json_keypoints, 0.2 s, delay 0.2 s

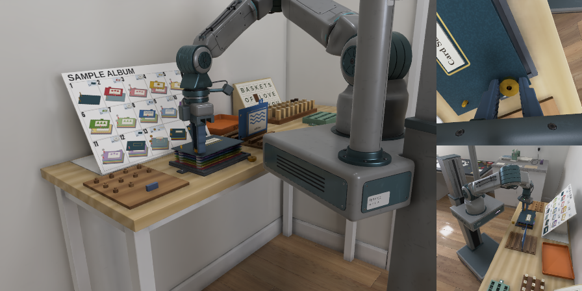R 314 326 68, 1 0 -100, -100 -4 -1, 24. Base. Camera -526 622 338, 88 -37 -29, -40 -92 -4
{"arm": {"points": [312.8, 325.7, 187.6, 335.9, 326.9, 67.8, 291.4, 325.3, 67.5]}, "base": [0.0, 0.0, 0.000]}

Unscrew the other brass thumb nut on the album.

{"arm": {"points": [313.2, 325.4, 187.5, 342.8, 320.3, 68.0, 288.2, 329.9, 67.0]}}
